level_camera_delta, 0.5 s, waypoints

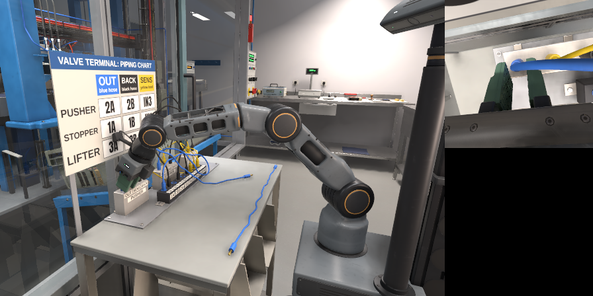R -271 307 745, -49 85 17, 34 0 94, 21. Base. Camera 408, 0 26 97, 100 -1 0

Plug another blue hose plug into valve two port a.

R511487497500499499498 B500500500
